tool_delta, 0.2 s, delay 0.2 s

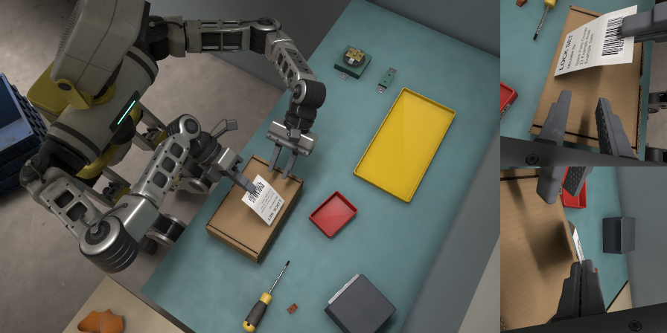R -32 921 354, 67 62 -41, 53 -79 -32, 0. L 41 950 411, -33 74 -59, -87 0 49, 28. Base. Camera 1099, -3 91 41, 100 3 0

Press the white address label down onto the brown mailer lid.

R499492500 L500500500 B500500500
